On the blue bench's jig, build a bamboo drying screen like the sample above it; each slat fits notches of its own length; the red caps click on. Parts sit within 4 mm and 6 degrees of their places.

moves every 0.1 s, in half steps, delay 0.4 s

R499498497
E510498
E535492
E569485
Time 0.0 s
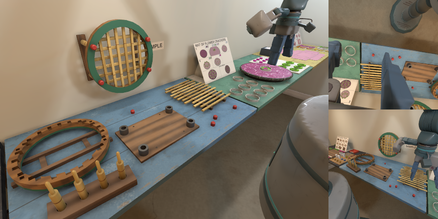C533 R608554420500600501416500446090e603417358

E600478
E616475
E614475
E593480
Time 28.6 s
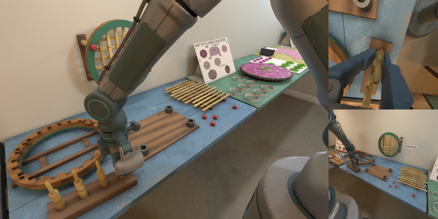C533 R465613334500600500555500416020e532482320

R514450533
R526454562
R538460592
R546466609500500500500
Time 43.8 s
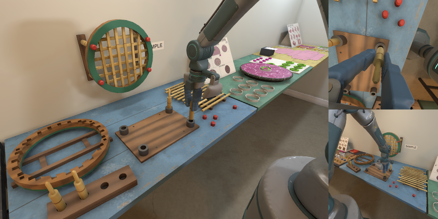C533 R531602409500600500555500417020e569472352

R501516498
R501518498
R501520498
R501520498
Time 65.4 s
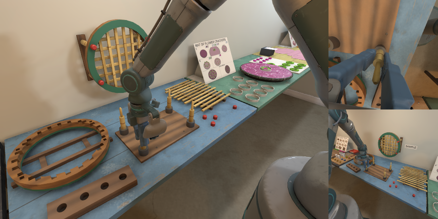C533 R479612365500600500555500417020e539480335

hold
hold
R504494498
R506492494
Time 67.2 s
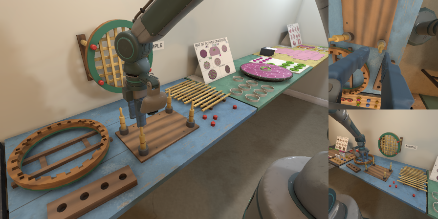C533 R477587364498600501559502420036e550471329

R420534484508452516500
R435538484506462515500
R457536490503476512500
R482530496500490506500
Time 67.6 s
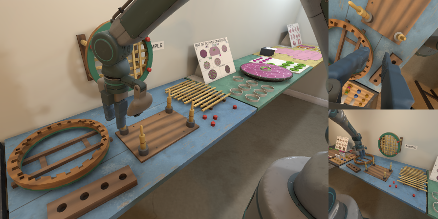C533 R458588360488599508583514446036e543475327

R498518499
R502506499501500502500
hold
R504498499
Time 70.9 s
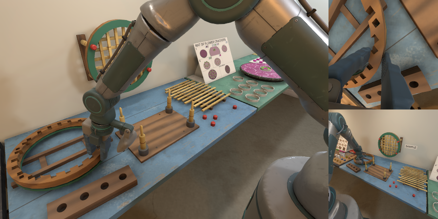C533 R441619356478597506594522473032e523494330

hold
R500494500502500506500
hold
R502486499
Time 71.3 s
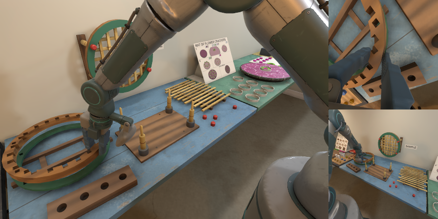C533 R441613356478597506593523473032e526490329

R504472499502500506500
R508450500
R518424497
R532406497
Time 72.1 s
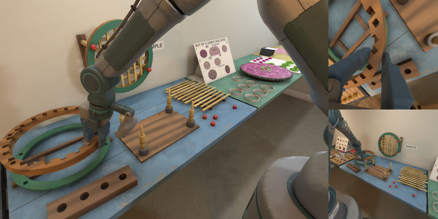C533 R443604356477597507593524473032e531485328

R606444504
R610456512
R611466517
R614476525
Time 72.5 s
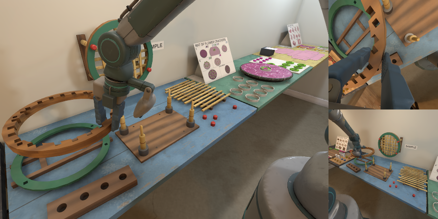C533 R459583356476597507593525473032e548471324

R615484531501500504500
R613490538
R611498545
R605506553
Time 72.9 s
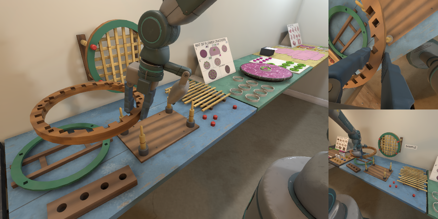C533 R480576358476597507593525474032e568461320

R600512561
R594516567
R588522575
R573528575
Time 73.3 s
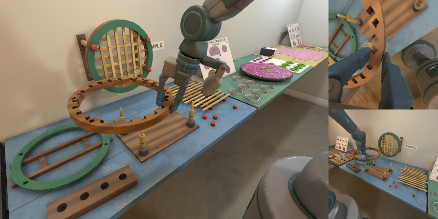C533 R506575368475597506593526474032e583457316

R557532569
R538528552
R518524528
R507516508
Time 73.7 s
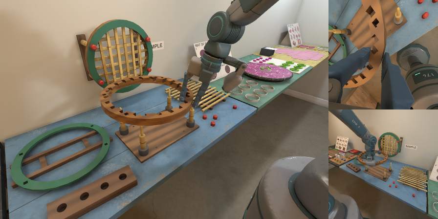C533 R525579383475597506593526474032e587457319

R502506499501500504500
hold
hold
R500494500
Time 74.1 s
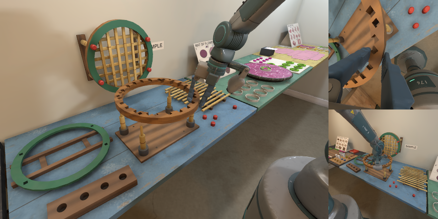C533 R532585392476597507593525473032e585459327

R498498501
R497506503
R497512503501500502500
R499512504
R501510502
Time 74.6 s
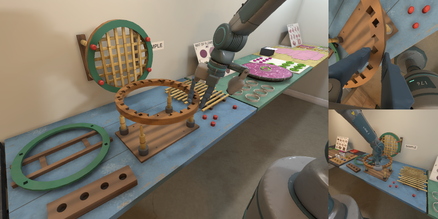C533 R532586392476597507593525473032e585459328

R502510499501500504500
R501510498
R499510498
R499514498
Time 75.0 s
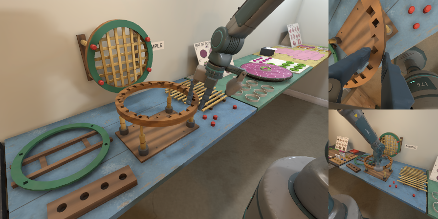C533 R532589393477597506593524473032e583460331

R499522498
R499528498
R499528498
R501524498
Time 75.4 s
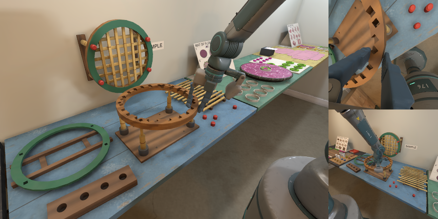C533 R532593393477597506593524473032e581461333

R503516497
R503508497
hold
hold
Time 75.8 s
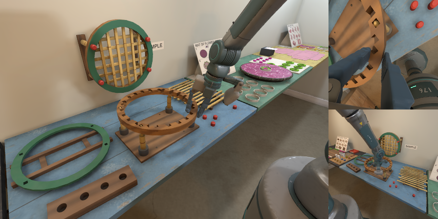C533 R532598393477597506593524473032e579463338

R499494498
hold
hold
hold
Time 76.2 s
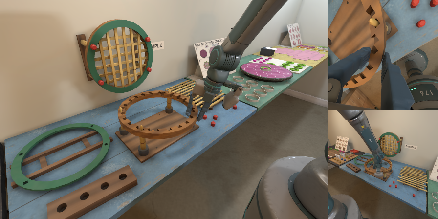C533 R532603393477597506593524473032e578464340

R496494499
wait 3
R499496498500500500510
R499496498500500500509
hold
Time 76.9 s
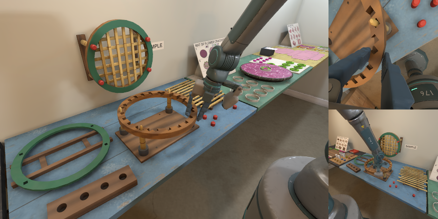C533 R532602393477597506593524473032e577464340

hold
hold
hold
hold
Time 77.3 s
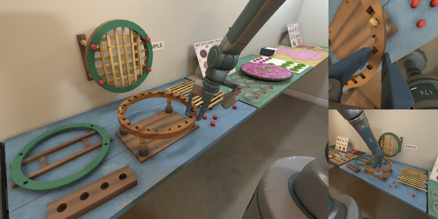C533 R532602393479598506594522473032e577464340

hold
hold
R501494498
R503490497
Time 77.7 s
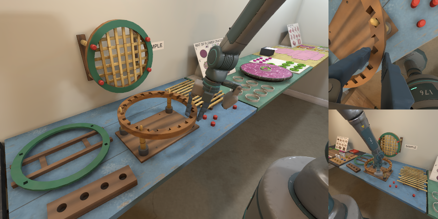C533 R532603393479598506594522473032e577464340

R505480496
R504470499
R502458499
R500446500
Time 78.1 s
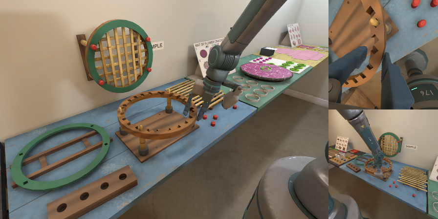C533 R532602393477597506593523473041e577464340

R501438498
R501438498
R501452498
R499470498
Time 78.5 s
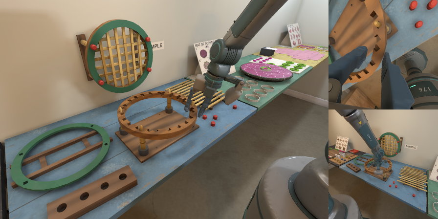C533 R532596393477597506593524473041e580462335

R500484500
hold
hold
hold
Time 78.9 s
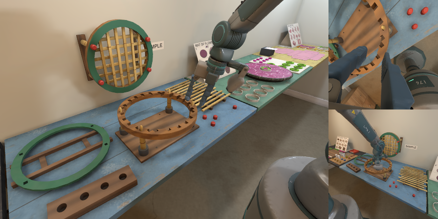C533 R532584393477597506593524473041e585459328

hold
R501498498
R503500497
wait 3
B504501500
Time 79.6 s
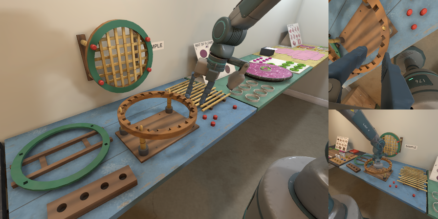C533 R532582393477597506593524473041e585459327

B515503500
B530505500
B543508500
B551510500
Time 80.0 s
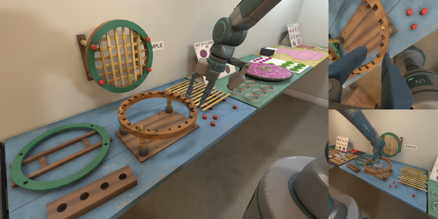C533 R532583393477597506593524473041e585459327

B554510500
B552509500
B545508500
B533506500
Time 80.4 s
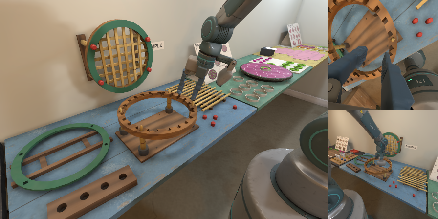C533 R523583403477597506593524473041e577459336

B518503500
hold
hold
hold
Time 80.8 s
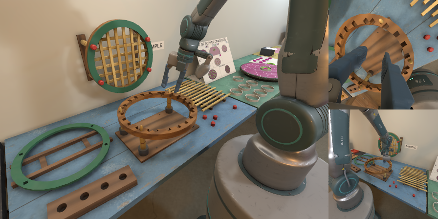C533 R508583419477597506593523473041e563459352

hold
hold
hold
hold
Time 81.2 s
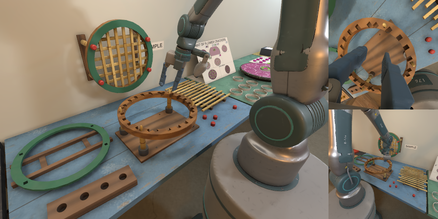C533 R507582421477597506593524473041e560459355

R503500512500500500477
R506502529502502499500
R510506557504506499500
R513510580507510496500
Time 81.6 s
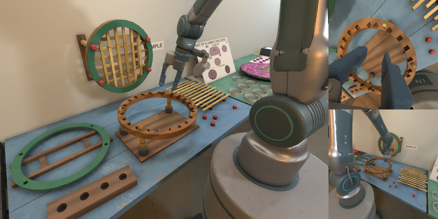C533 R506583421477597506593524473041e560459355

R518514603512516492500
R521518618516522490500
R523518624519524489500
R524518622521526487500
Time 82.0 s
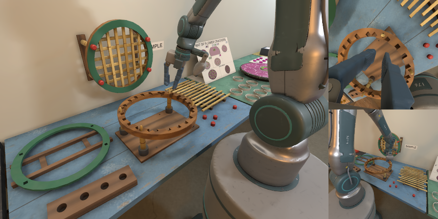C533 R508584430478597508593523471018e558460360

R523518622520526486500
R523518624519526485500
R524520623519526484500
R523522622518526483500
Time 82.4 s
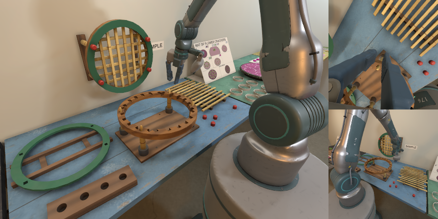C533 R512588456488597521589520459018e554466373

R524524621517526483500
R522526621519526482500
R523530618517526483500
R522532612514524483500
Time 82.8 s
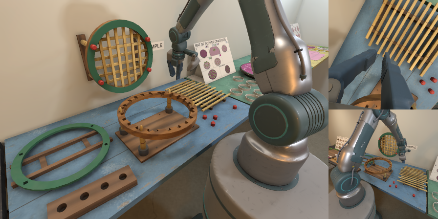C533 R516592479501595532583517446018e548475388

R519538596512516487500
R513542570509510492500
R508536538
R502526514
